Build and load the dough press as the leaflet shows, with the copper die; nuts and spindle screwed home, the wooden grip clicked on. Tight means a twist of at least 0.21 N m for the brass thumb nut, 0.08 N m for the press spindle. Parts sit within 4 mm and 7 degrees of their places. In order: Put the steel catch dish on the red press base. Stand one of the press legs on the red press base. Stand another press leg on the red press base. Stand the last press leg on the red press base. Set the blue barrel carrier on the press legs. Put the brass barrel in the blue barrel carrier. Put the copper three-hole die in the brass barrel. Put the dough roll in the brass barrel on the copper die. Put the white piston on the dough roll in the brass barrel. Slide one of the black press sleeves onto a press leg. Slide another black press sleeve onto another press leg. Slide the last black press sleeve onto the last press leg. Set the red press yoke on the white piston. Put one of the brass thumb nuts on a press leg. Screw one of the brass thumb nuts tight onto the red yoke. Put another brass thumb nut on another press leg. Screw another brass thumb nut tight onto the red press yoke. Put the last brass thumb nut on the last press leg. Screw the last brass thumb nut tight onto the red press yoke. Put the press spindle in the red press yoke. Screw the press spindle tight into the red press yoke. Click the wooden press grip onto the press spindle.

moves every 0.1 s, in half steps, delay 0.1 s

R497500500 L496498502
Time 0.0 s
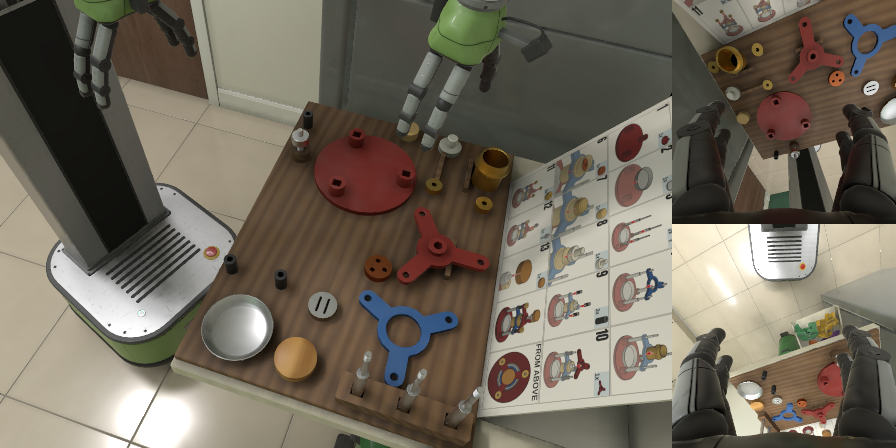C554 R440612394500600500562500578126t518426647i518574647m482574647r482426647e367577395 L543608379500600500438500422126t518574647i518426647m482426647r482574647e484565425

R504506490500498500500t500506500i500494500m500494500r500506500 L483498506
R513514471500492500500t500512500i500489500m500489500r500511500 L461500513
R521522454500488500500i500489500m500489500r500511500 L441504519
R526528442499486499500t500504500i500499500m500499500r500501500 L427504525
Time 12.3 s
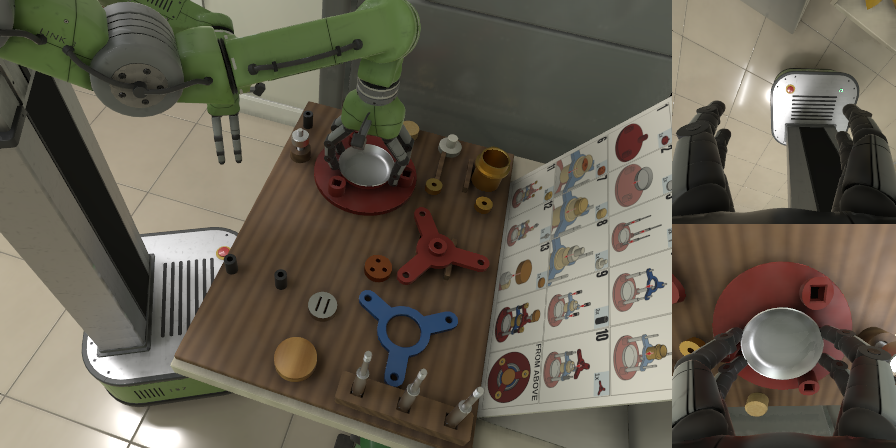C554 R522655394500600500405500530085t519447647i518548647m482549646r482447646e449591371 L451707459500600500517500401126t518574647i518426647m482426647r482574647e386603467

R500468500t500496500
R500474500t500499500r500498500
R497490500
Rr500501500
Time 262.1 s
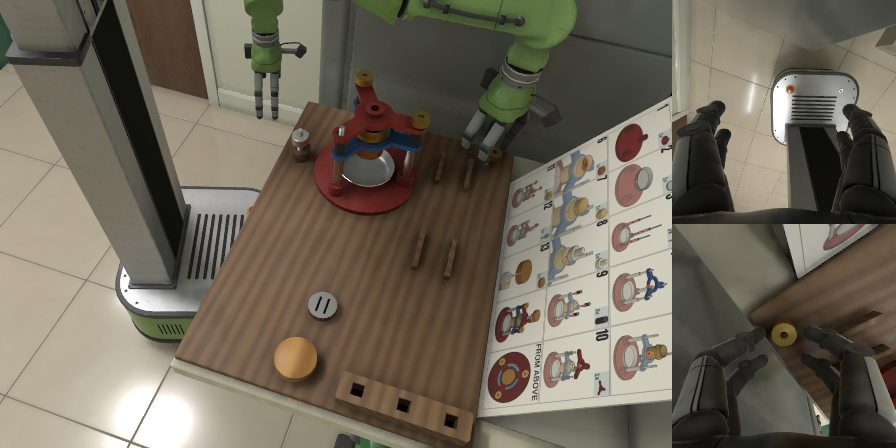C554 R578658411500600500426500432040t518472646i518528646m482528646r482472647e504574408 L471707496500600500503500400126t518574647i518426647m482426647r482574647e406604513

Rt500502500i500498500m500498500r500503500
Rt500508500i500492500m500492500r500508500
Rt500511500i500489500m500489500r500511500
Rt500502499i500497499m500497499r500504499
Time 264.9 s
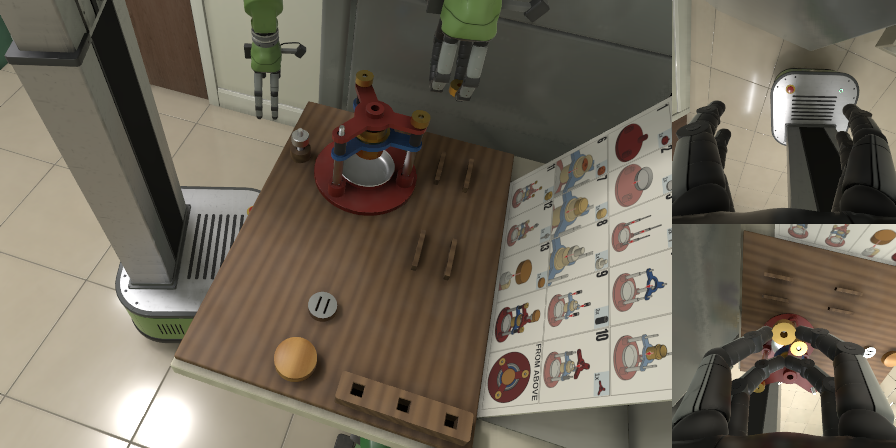C554 R546612394500600500491500400022t519481646i518520646m482507642r482494642e472566402 L470707496500600500503500400126t518574647i518426647m482426647r482574647e406604513

Rt499510496i500485494m500498499r500502499
Ri500486495m500499499r500501499
hold
B496501497
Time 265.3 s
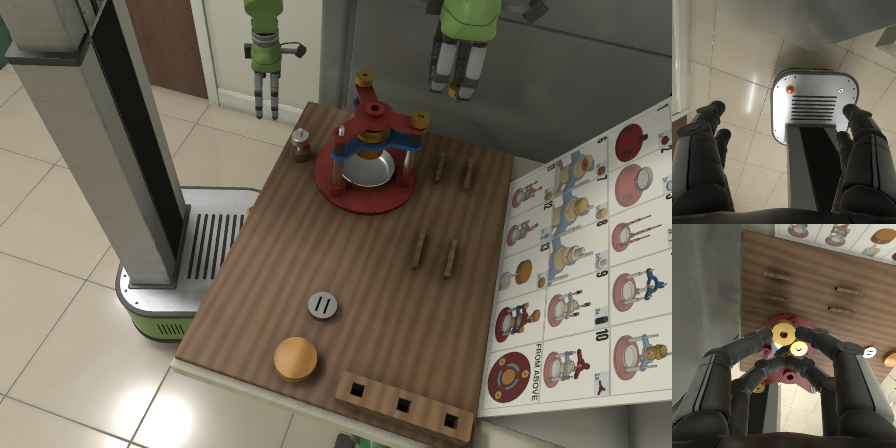C554 R546612394500600500491500400023t518481646i518520646m482507642r482493642e472566402 L471707496500600500503500400126t518574647i518426647m482426647r482574647e406605513

Rt500511496i500484494m500497499r500503499 B484504489
Rt501512495i500483493m500495498r500505498 B468509477
Ri500482493 B455513468
B449515463
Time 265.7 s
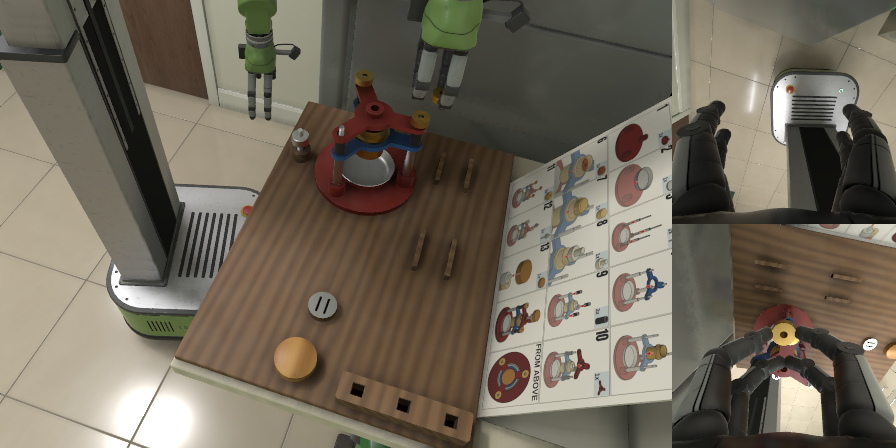C554 R537613390499600500487500401022t518481646i518519646m482507642r482494642e463566402 L465707496499600500498500400126t518574647i518426647m482426647r482574647e402604515

R485490505500500497500 B450514464
B458512470
B473507480
Rt499513496i500482493m500495498
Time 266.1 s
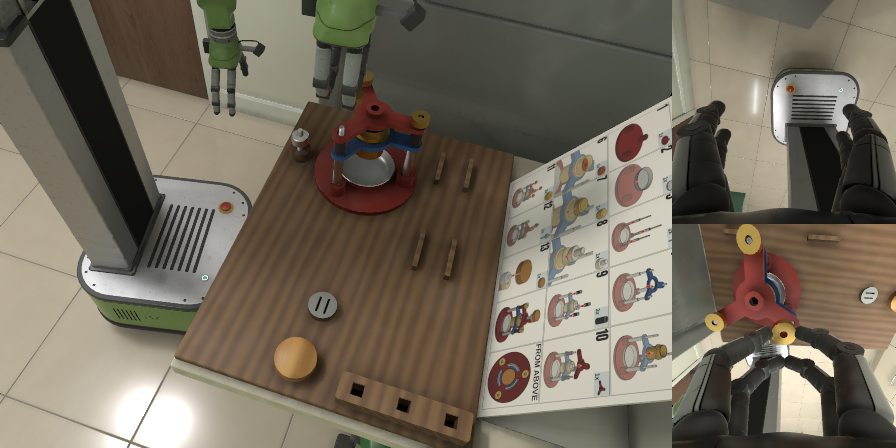C554 R506610386501600500477500403022t519481646i518519646m482507642r482494642e438566404 L446706497501600500489500401126t518574647i518426647m482426647r482574647e388604522

hold
Rt500513495
Rt500512495i500483493m500496498r500504498
Rt500511496i500484494m500498499r500503499
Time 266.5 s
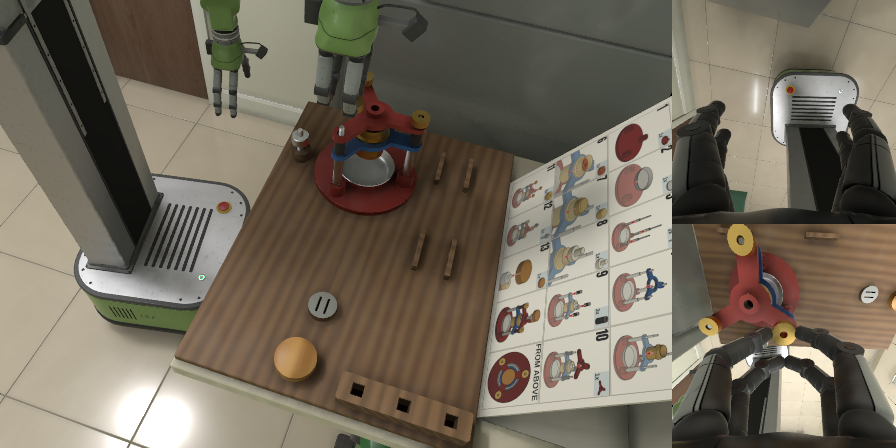C554 R510613385499600500477500403022t518481647i518519646m482506642r482494642e436566404 L449707497499600500488500401126t518574647i518426647m482426647r482574647e387605522

Ri500485494r500502499
Ri500485495
R499500501t500510496m500498499
hold
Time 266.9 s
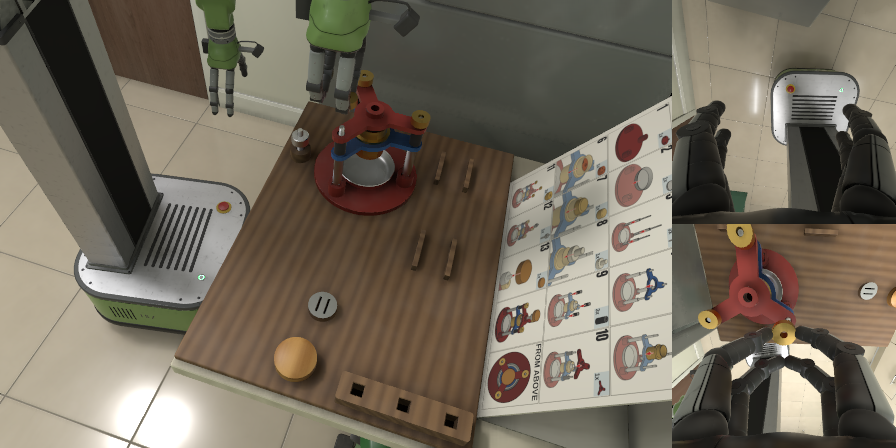C554 R506611385500600500477500403022t518481646i518520646m482507642r482494642e435566404 L447706497500600500488500401126t518574647i518426647m482426647r482574647e386604523

hold
R497510494500488500500
R490516490500478500500t500511496i500484494m500497499r500503499e494518497 Le501500501
R484518488500474500500e494524497
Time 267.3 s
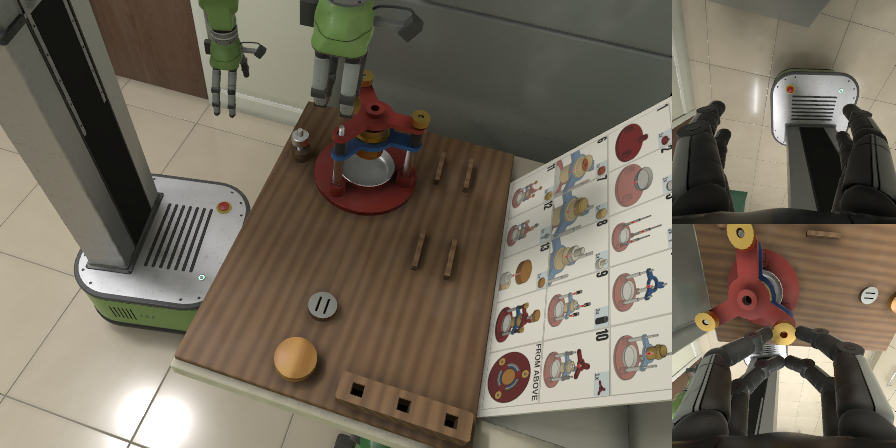C554 R507613384500600500482500402023t518481646i518520646m482507642r482494642e435567404 L448707497500600500488500401126t518574647i518426647m482426647r482574647e387605522

R485516489500476500500e494524497 Le497502500
R491510495500484500500
hold
hold
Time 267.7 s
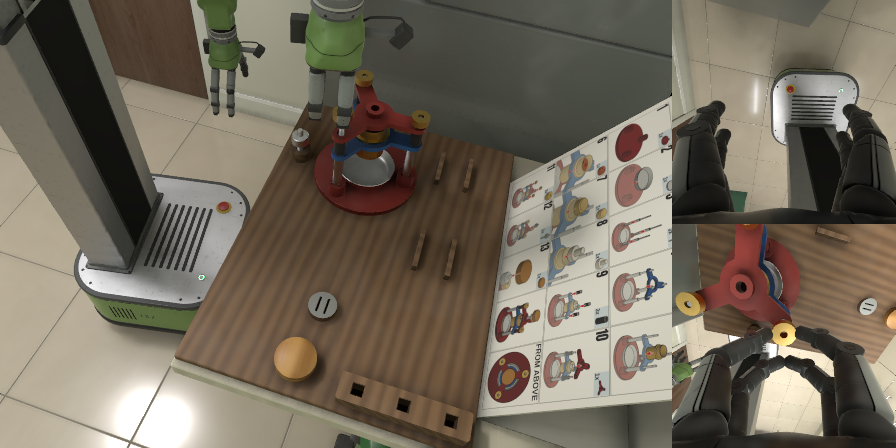C554 R505616383500600500496500400022t518481646i518520646m482507642r482494643e434571403 L447706497500600500488500401126t518574647i518426647m482426647r482574647e386605522

hold
hold
hold
hold
R499496501
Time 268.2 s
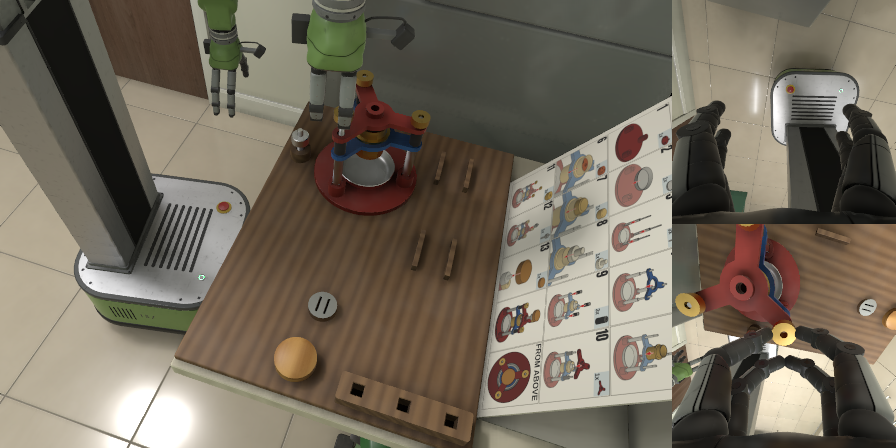C554 R506616383500600500496500400022t518481646i518520646m482507642r482494643e434571403 L448707497500600500488500401126t518574647i518426647m482426647r482574647e386605522

hold
R499498501
hold
hold
R496508502 Le506490497
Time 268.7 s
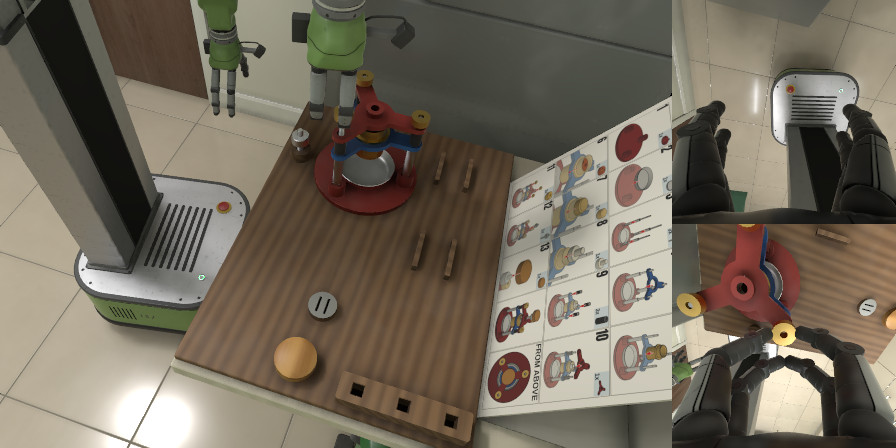C554 R506616383500600500496500400022t518481646i518520646m482507642r482494643e434571403 L448707497500600500488500401126t518574647i518426647m482426647r482574647e386605522

R496518502500502497500
R496520502
R497518500
R499512499
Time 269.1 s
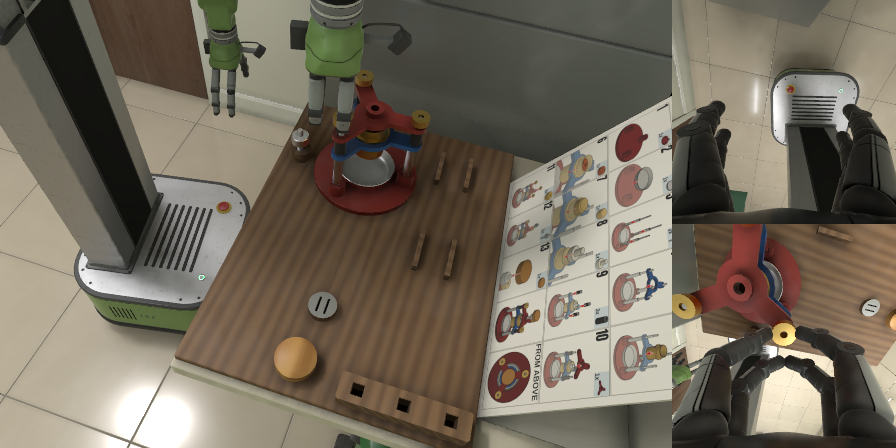C554 R505619383501600500495500400022t518481646i518520646m482507642r482494643e433572404 L448707497500600500488500401126t518574647i518426647m482426647r482574647e387604522

R497512500
R499508501
hold
hold
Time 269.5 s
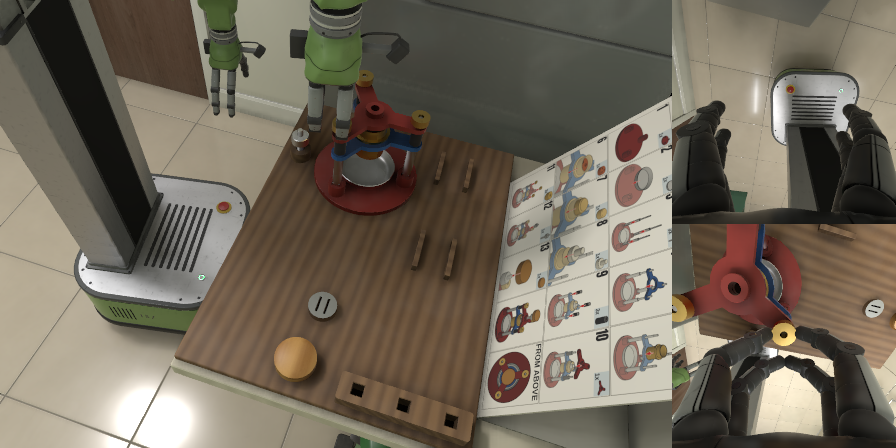C554 R505622383501600500495500400022t518481646i518520646m482507642r482494643e432574404 L448707497500600500488500401126t518574647i518426647m482426647r482574647e387604522

hold
R499500504501532501500
R499500510501566501500
R503500514500596500500
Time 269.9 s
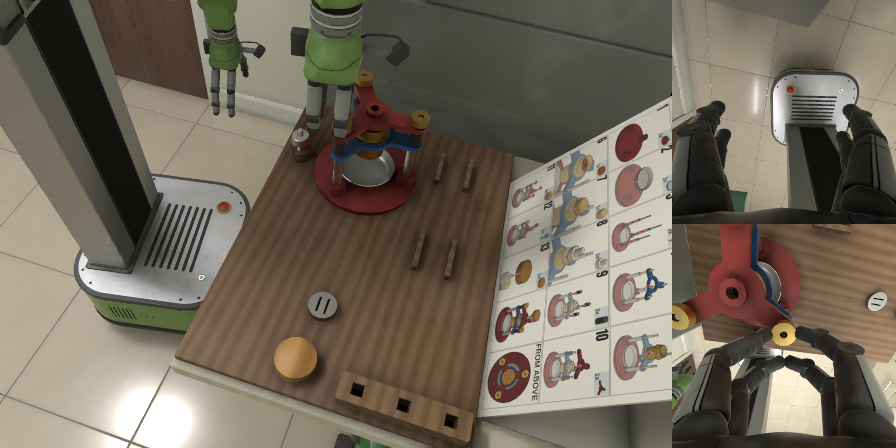C554 R506622384500600501473501404022t518481646i518519646m482507642r482494643e433575404 L448707497500600500488500401126t518574647i518426647m482426647r482574647e387604522

R508500515499614501500
R510500515500622500500
R513500512500624500500
R514500508500624500500
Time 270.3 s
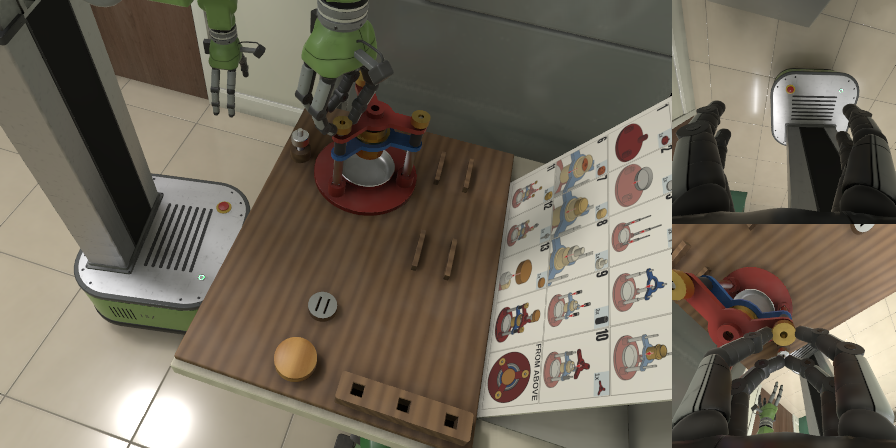C554 R508622387500600500410500456022t518481646i518519646m482507642r482494643e436579404 L448707497500600500488500401126t518574647i518426647m482426647r482574647e387604522

R516500504500624500500
R517500499500624500500e521508495
R515500495501624499500e518498495
R514500491501624499500e515496495
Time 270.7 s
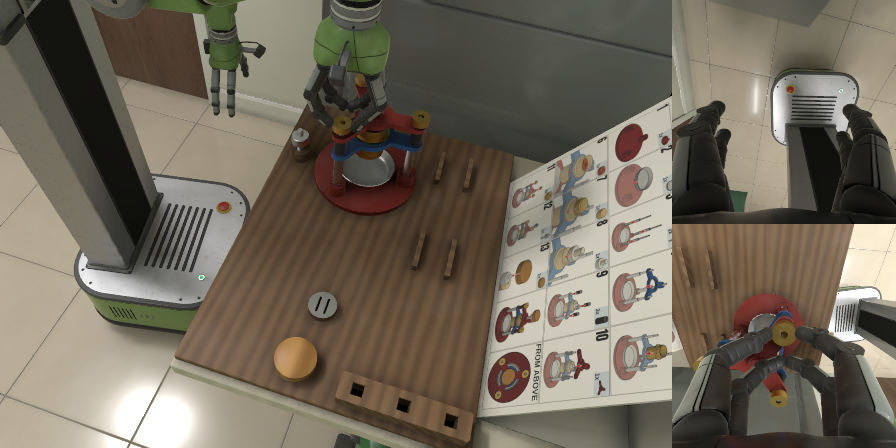C554 R511622387500600500405500531022t518481646i518519646m482507642r482494643e439582404 L448707497500600500488500401126t518574647i518426647m482426647r482574647e387604522

R511500488500624500500e515500495
R509500487500624500500e515502492
R507500484500622500500e511502491 Le499502501
R502500483501624499500e508504491 Le500498500
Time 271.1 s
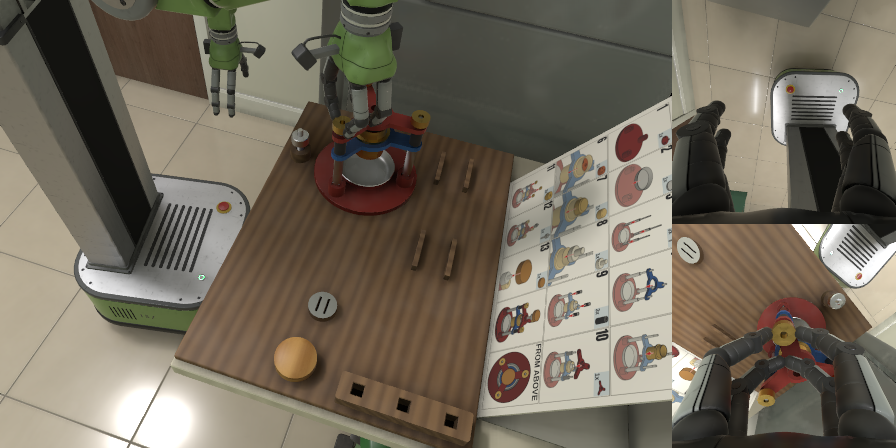C554 R514622384500600500464500593022t518481646i518519646m482507642r482494643e442581403 L448707497500600500488500401126t518574647i518426647m482426647r482574647e387604522

R498500482501624499500e501502493
R492500482500624500500t501511496i499485495e497500494
R491500483500624500500e496498496
R488500486500624500500e493502496
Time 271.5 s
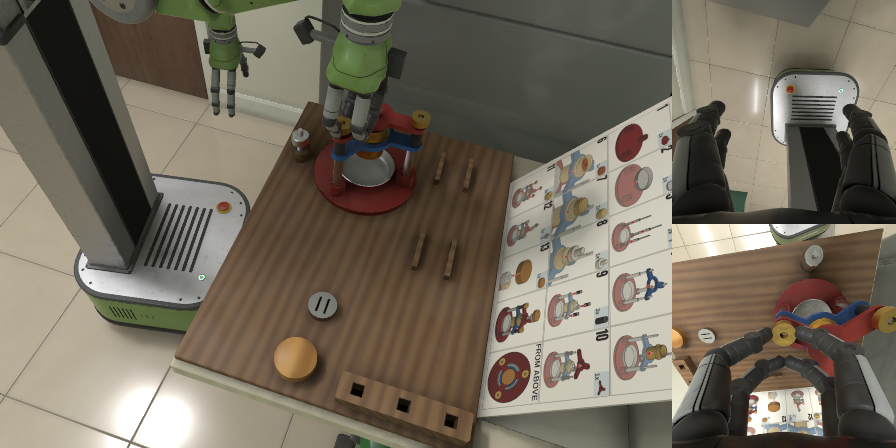C554 R514622380500600500549500587022t518481646i518519646m482507642r482494643e443581401 L448706497500600500488500401126t518574647i518426647m482426647r482574647e387604522

R483498489500624500500e489504498
R480498492500624500500e486504501
R480500495500624500500i499484495e483502501
R480500501500624500500i499484495e485502502
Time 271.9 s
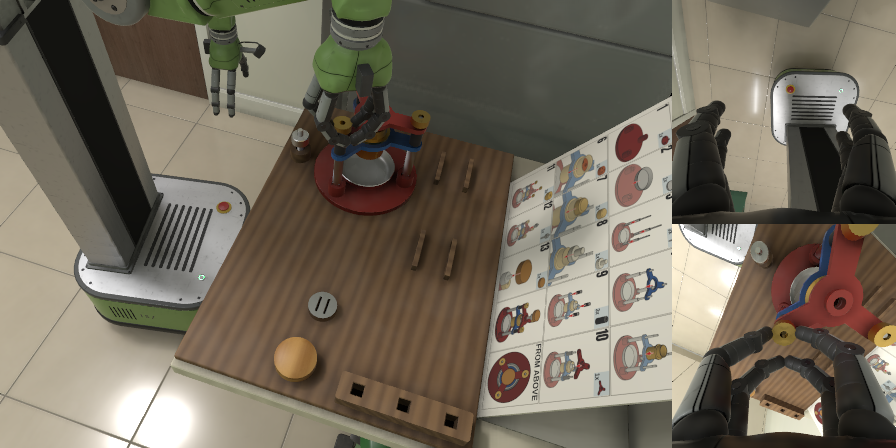C554 R511622378500600500599500517022t519481646i518520646m482507642r482494643e441582400 L448707497500600500488500401126t518574647i518426647m482426647r482574647e387603522

R479500505500624500500i499485495e483502503
R481498509500624500500e486510503
R485500510500614500500e488514508
R490500507500574500500e493510504
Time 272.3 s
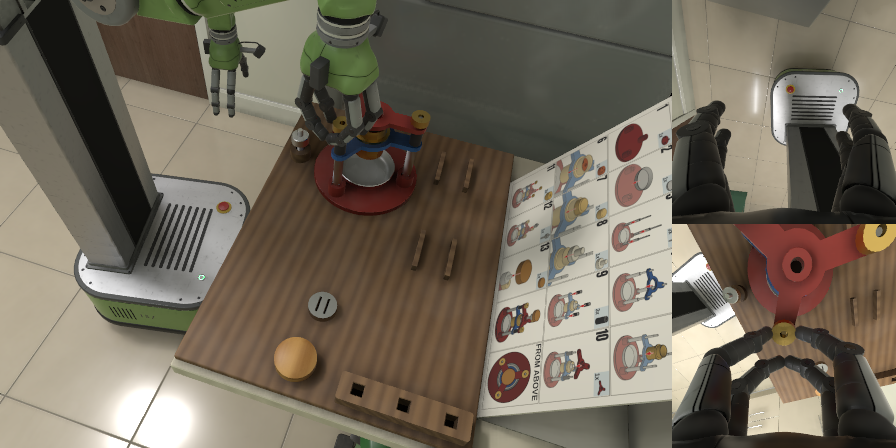C554 R507622379500600500576500435022t519481646i518520646m482507642r482494643e437583401 L448707497500600500488500401126t518574647i518426647m482426647r482574647e387603522

R496498504500530500500e497502503
hold
hold
Rt500510496i499485495m500498499r500502499
Ri499485495
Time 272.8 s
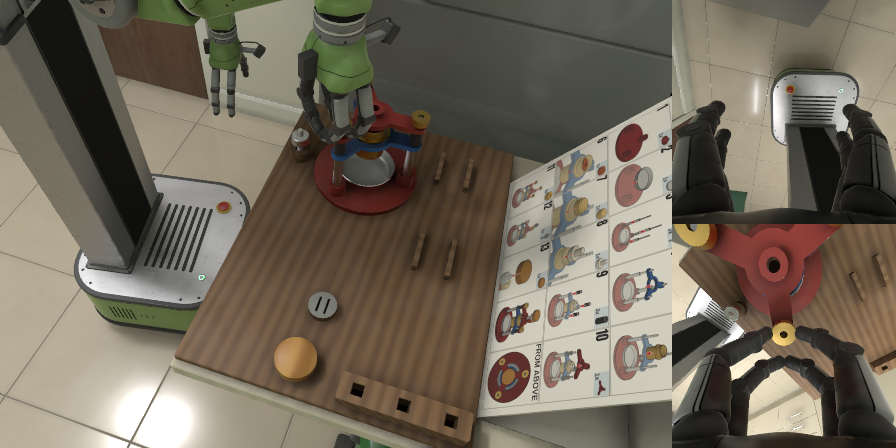C554 R506622380500600500559500419023t519481646i518519646m482507642r482494643e436584402 L448707497500600500488500401126t518574647i518426647m482426647r482574647e387604522

hold
R500500500t500511496i499485494
hold
Rt500512496i500484494m500496499r500503498
Rm500496498r500504498
hold
R499500499500498500500t500506498i500492497m500498499r500502499
R499500499500490500500t500501500i500500501m500501500r500500501
R501500499500476500500t500499500i500501500r500499500
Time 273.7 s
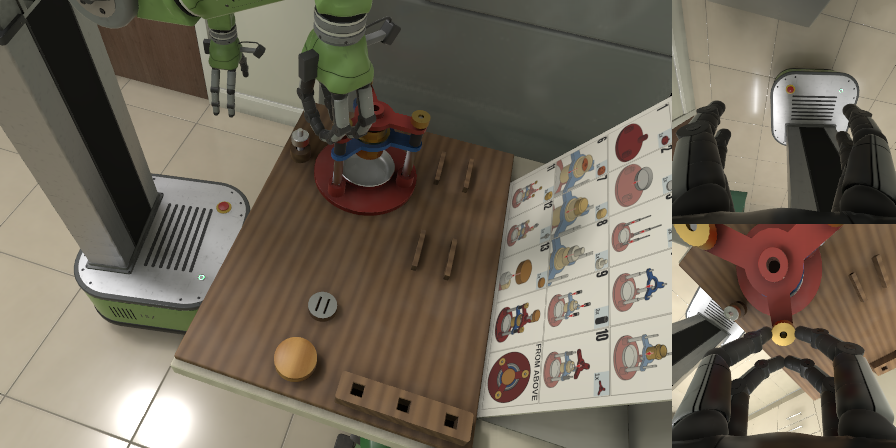C554 R506622380500600500560500420023t519481647i518519646m482507642r482494642e437584402 L448707497500600500488500401126t518574647i518426647m482426647r482574647e387604522

R504500496500458500500t500498500i500502500m500502500r500498500
R507500493500430500500i500502499m500502500r500497499
R511500491500400500500t500497499i500502499m500503500r500497500
R514498494500382500500t500497500i500503500m500504501r500496501
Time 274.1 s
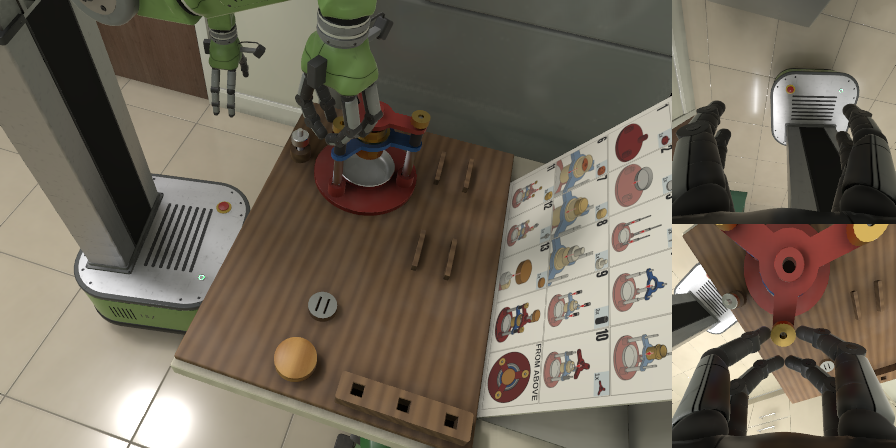C554 R507622379500600500581500441027t519478647i518521646m482509642r482492642e437582401 L448707497500600500488500401126t518574647i518426647m482426647r482574647e387604522

R517498499499376499500i500501500m500504501r500496501
R517498502499376499500t500500501m500509502r500490502
R516498507500374500500m500510503r500490503
R515498511500374500500t500501500i500500501m500509503r500491503
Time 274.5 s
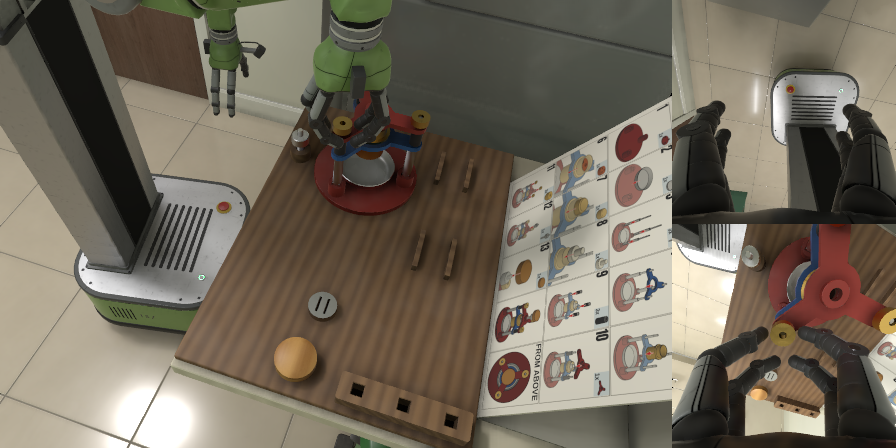C554 R511622378500600500597500524032t519476647i518523646m482513643r482487643e440578401 L448707497500600500488500401126t518574647i518426647m482426647r482574647e387604522

R512498514501374499500m500506502r500494502e503474506 Le500498500
R508498515501376499500e500472506 Le499498501
R503498517500376500500m500502501
R498500520499374499500
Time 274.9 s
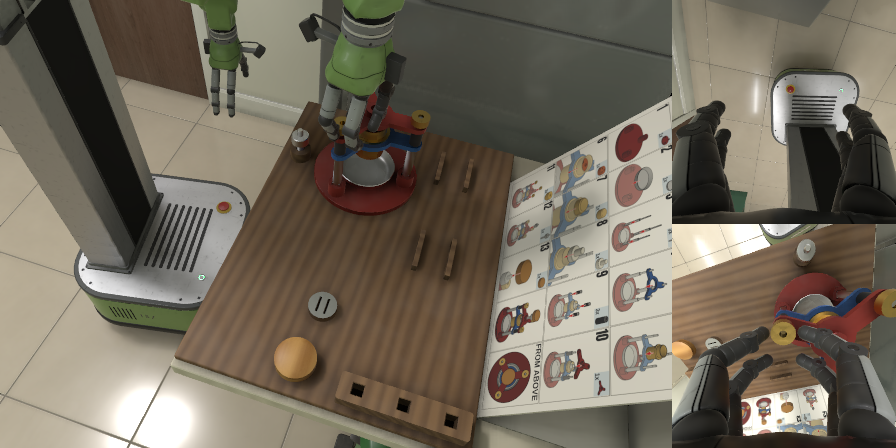C554 R514622381500600500542500591031t519477647i518524647m482522646r482478646e441572401 L448707497500600500488500401126t518574647i518426647m482426647r482574647e387604522

R497498521501374499500m500501500r500499500
R492498517500376500500e490494507
R488498516500376500500e490504507
R485498513500374500500e486510506
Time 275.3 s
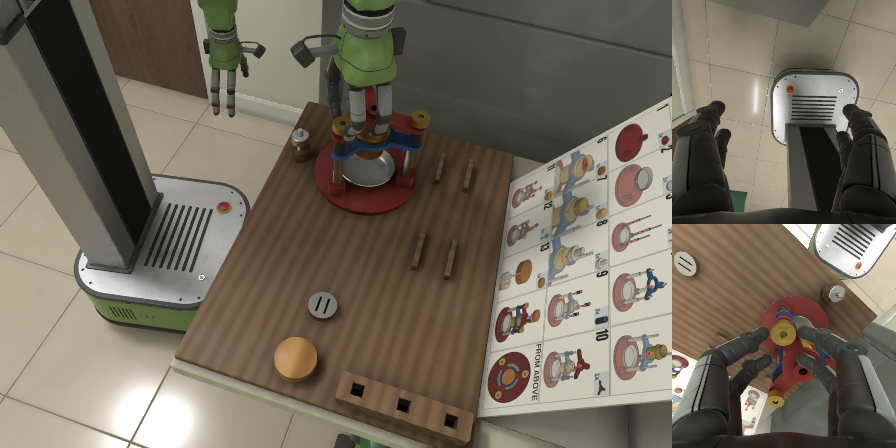C554 R514622385500600500455500589031t519477647i518523647m482523647r482477646e440569403 L448707497500600500488500401126t518574647i518426647m482426647r482574647e387604522

R483498512500374500500e485514505 Le499500501
R480500506500374500500e485512505
R477500504500374500500e483510503
R479498499500376500500e485514502 Le500500500
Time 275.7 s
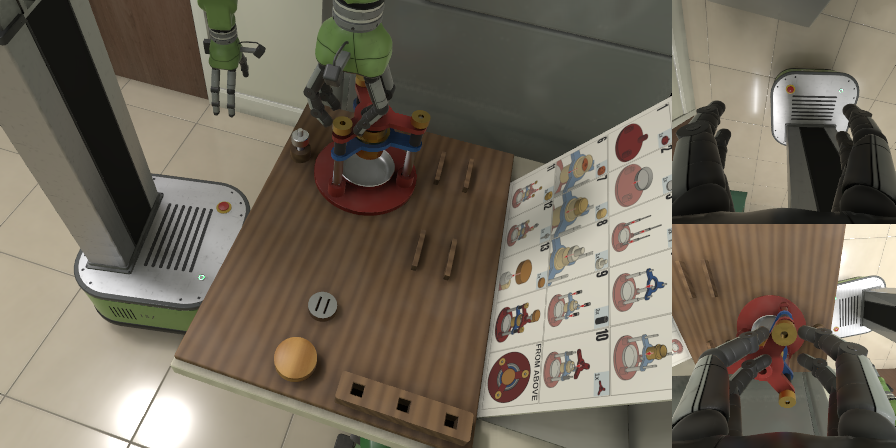C554 R511622387500600500402500520031t519477647i518523647m482524646r482476646e437572404 L448707497500600500488500401126t518574647i518426647m482426647r482574647e387604522

R480498495500376500500e487512499
R483498489500376500500e489502498
R485500486500374500500e491500497
R487500485500374500500e496502496
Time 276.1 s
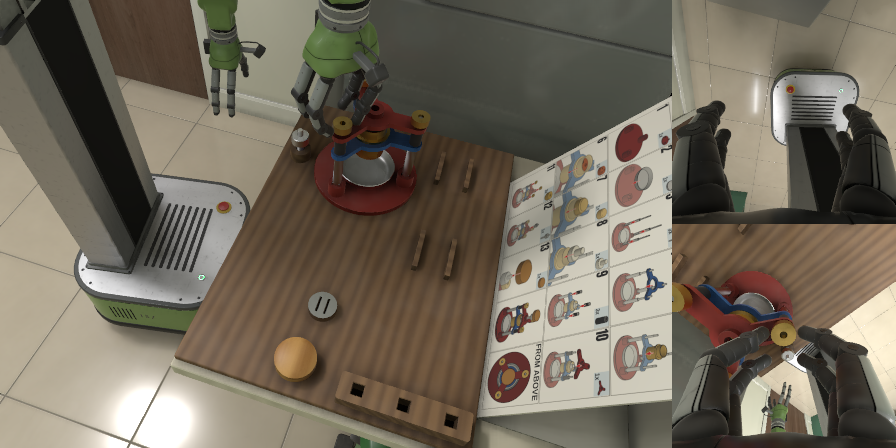C554 R507622386500600500423500437031t519477647i518523647m482524646r482476646e434574405 L448706497500600500488500401126t518574647i518426647m482426647r482574647e387604522

R491500483500374500500e497498494
R495496485500400500500e501496496
R498498493500448500500
hold
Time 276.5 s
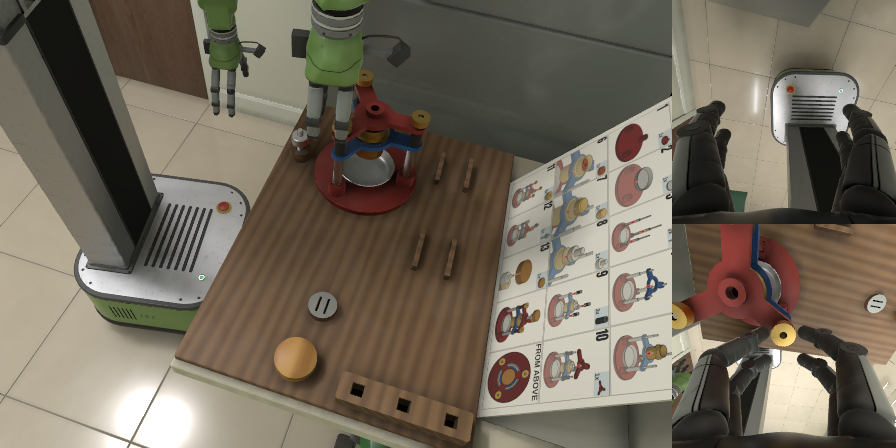C554 R506622383500600500496500400031t519477647i518523647m482524646r482476646e433573404 L448706497500600500488500401126t518574647i518426647m482426647r482574647e387604522

hold
R497498500
Rt500506499i500494499m500495500r500504500
Rt500506499
R499498501500502500500t500505500i500494500r500504500
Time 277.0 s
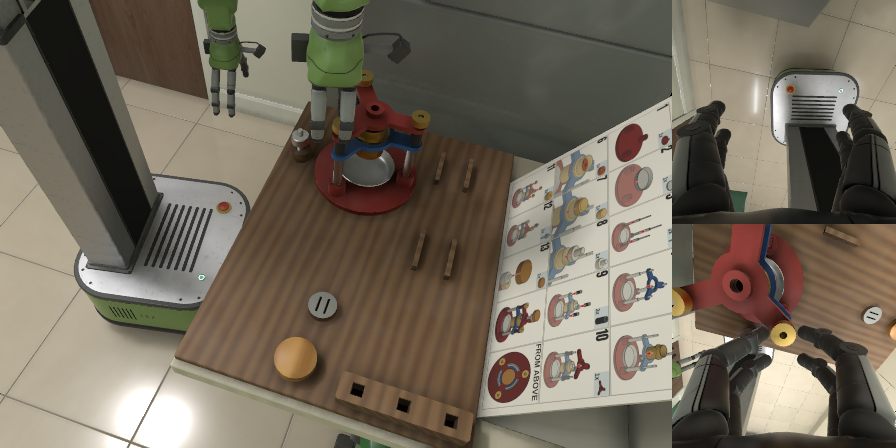C554 R506622382500600500502500400027t519479647i518521647m482522646r482478646e433573404 L448707497500600500488500401126t518574647i518426647m482426647r482574647e387604522

Rt500499500i500499500m500496500r500504500
R497498500500504500500t500505498i500492497m500493498r500506498
R497500500500506500500t500516494i500477490m500479491r500521492
R499500504500522500500t500526488i500465482m500469483r500531484
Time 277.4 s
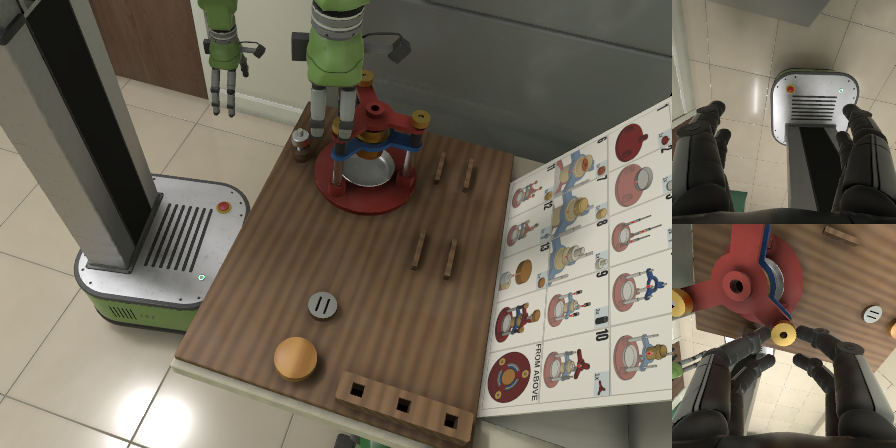C554 R506622383500600500500500400025t519479647i518520647m482517646r482482646e433573404 L448707497500600500488500401126t518574647i518426647m482426647r482574647e387604522

R500498508500546500500i500466482
R500498511500576500500t500524489i500467484m500483491r500518491
R503498514500602500500t500521491i500470486m500486493r500514493
R508498515500618500500t500520492i500472488m500488495r500512494
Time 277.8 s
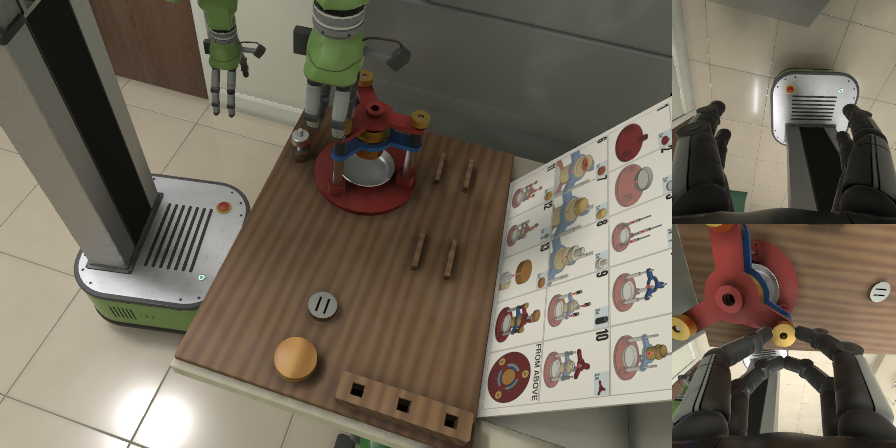C554 R506622384500600500469500405021t519481646i518519646m482505641r482494641e433575404 L448707497500600500488500401126t518574647i518426647m482426647r482574647e387604522

R510498515500624500500t500518493i500474489m500489495r500511495
R513498512500626500500t500517494i500475490m500490496r500509496
R514498508500626500500t500516494i500476491m500492497r500508497
R517498502500626500500t500515494i500478491m500493497r500507497e520510499
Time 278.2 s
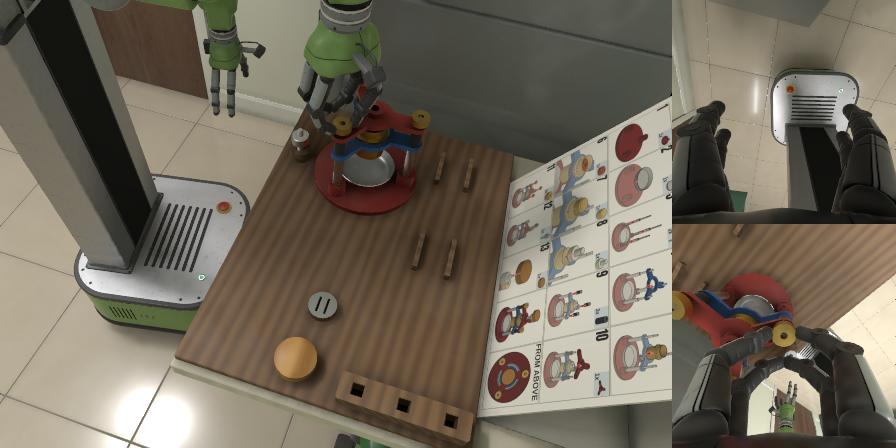C554 R509622387500600500404500472022t519481646i518519646m482505642r482494642e437581404 L448707497500600500488500401126t518574647i518426647m482426647r482574647e387604522

R517498499500626500500t500514495i500480493m500495498r500505498e518502498
R515498495500624500500t500512496i500482494m500497499r500503499e518504495 Le499500501
R514498491500624500500t500511496i500484494m500499499r500502499e517502497
R512500487500626500500t500510497i500485495m500499500r500501500e517502494 Le500496500
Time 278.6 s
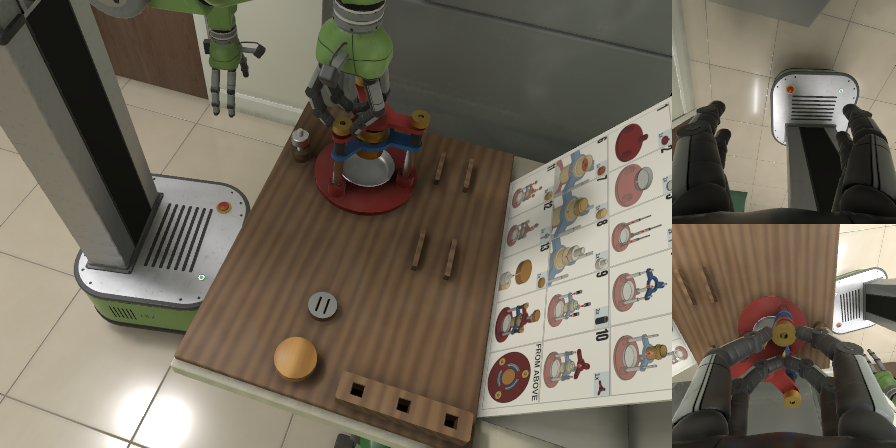C554 R512622386500600500412500548022t518481647i518519647m482506642r482493643e440581403 L448707497500600500488500401126t518574647i518426647m482426647r482574647e387604522

R509500484500626500500t500509497i500486495m500501500r500499500e511500494
R505498483499626499500e508500494
R501500482499624501500t500508497i500487496m500501500r500498500e504502496
R498500482500624500500i500488496m500501501e503502494
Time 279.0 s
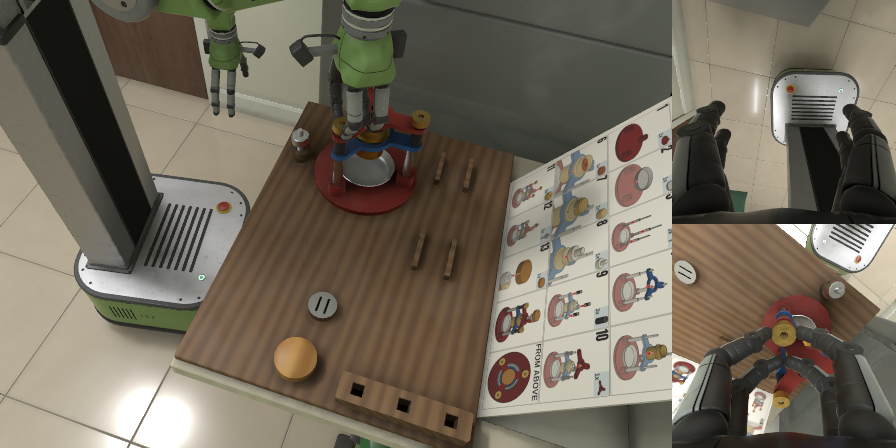C554 R514622383500600500483500599023t518481647i518520647m482507643r482492643e443581402 L448707497500600500488500401126t518574647i518426647m482426647r482574647e387604522

R492500482500626500500i500487496e497502494
R488498483500626500500t500510497i500485495m500499500r500502500e491502497
R485500486500626500500m500497499e490500499
R483500489500624500500e487502499
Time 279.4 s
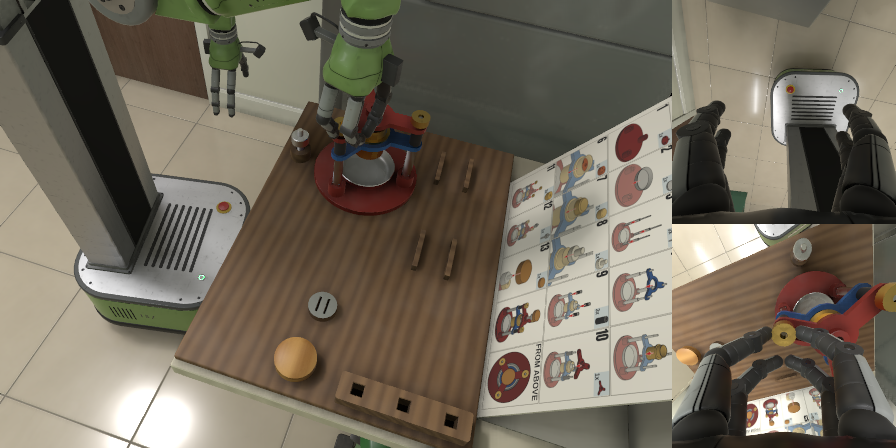C554 R513622380500600500566500575023t518481647i518520647m482508643r482491643e443582401 L448707497500600500488500401126t518574647i518426647m482426647r482574647e387604522

R481500494500624500500i500486495m500499499e486502501
R480500498499626501500t500509497i500487496m500501500r500499500e485504502
R479500502499626501500t500508497i500489496m500502500r500498500e483504503
R480500506500624500500i500490497m500503501r500497501e485506505
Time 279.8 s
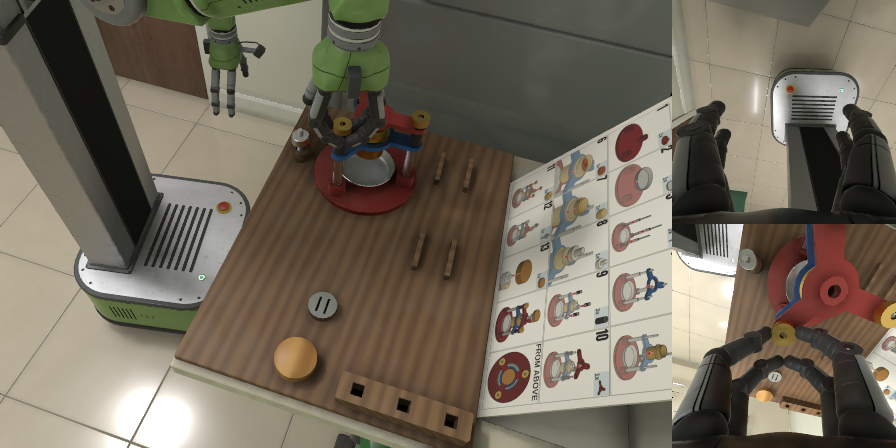C554 R510622378500600500600500495023t518481647i518519647m482507643r482492643e440582401 L448707497500600500488500401126t518574647i518426647m482426647r482574647e387603522

R482500511500626500500t500507498e485510508
R486500509500600500500t500509497i500487496m500499500r500501500
R492500506500552500500t500511496i500485495m500497499r500504498
hold
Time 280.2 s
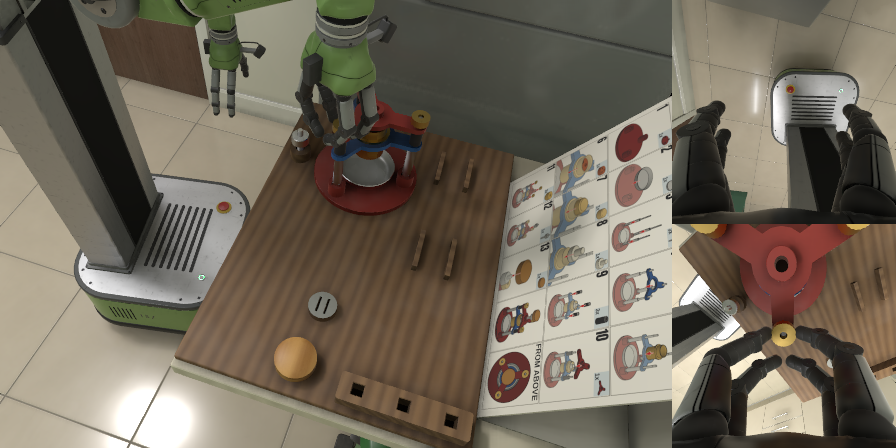C554 R506622380500600500560500420023t518480647i518519647m482509643r482490644e437584402 L448707497500600500488500401126t518574647i518426647m482426647r482574647e387604522

Rt500510496i500486495r500502499
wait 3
Rt500511496i500485494m500498499r500502499
hold
hold
R497500497500494500500t500506499i500492498m500499500r500501500
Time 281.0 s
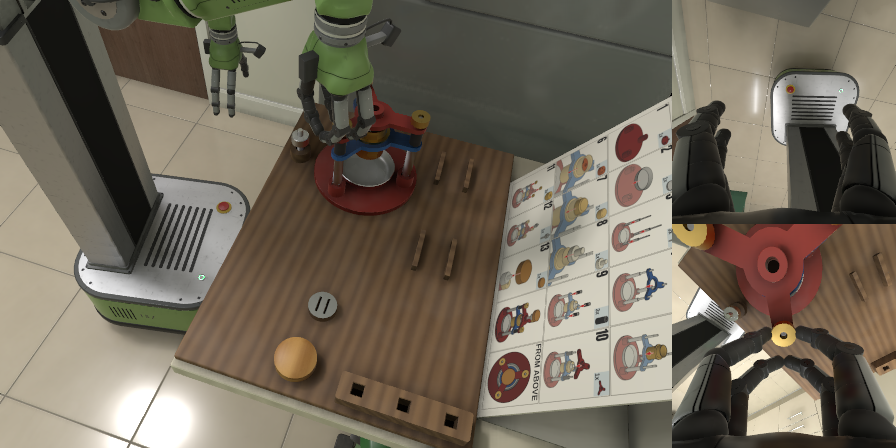C554 R506622380500600500559500419023t518481647i518519646m482507643r482493643e437584402 L448707497500600500488500401126t518574647i518426647m482426647r482574647e387604522

R497498497500484500500t500499500i500500501m500501500r500499500
R501498496500466500500i500501500
R503500494500444500500t500498500i500501500m500502500r500498500
R510500493500414500500i500502499m500503500r500497500
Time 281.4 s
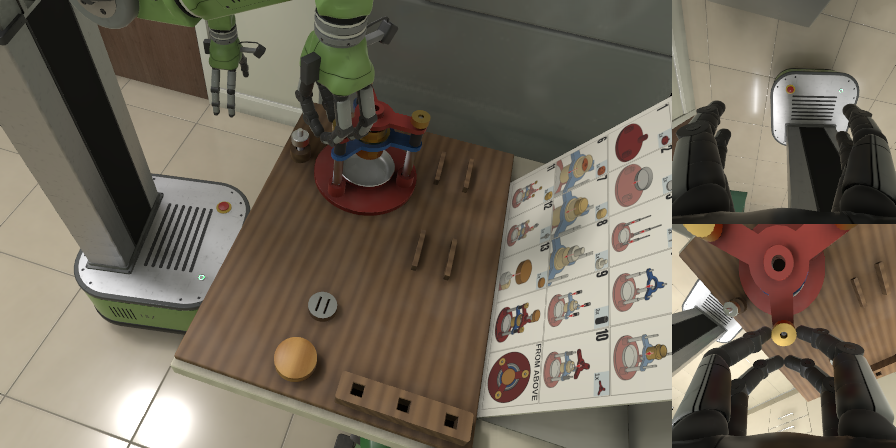C554 R507622380500600500568500427026t518479647i518521647m482507643r482492643e437584402 L448707497500600500488500401126t518574647i518426647m482426647r482574647e387604522

R514498494499390499500t500497500i500503500m500504501r500496501
R517496497499378499500t500496500i500504500m500511502r500490502
R517498499500376500500i500502500m500512503r500489503
R516498504500374500500t500500499m500511503r500490503e508470500 Le501500501
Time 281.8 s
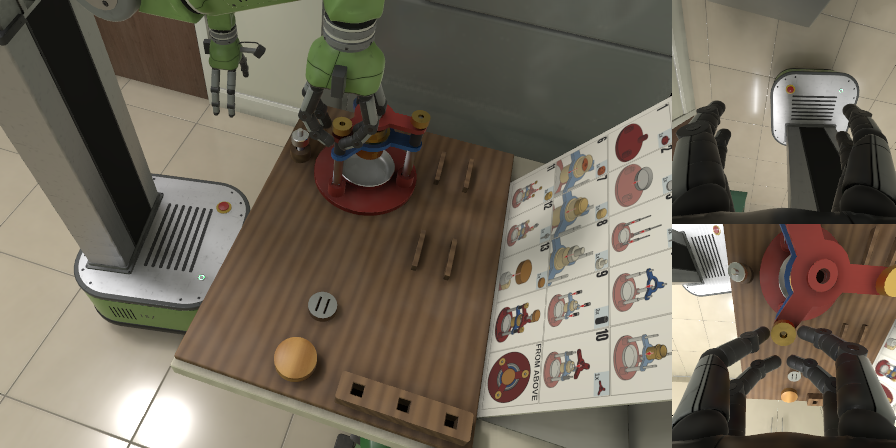C554 R510622378500600500600500501033t518476647i518524647m482514644r482486644e440579401 L448707497500600500488500401126t518574647i518426647m482426647r482574647e387604522

R514498508501374499500t500501500m500507502r500493502
R512498514500376500500t500501500
R510498515500376500500
R506498517500374500500m500501500
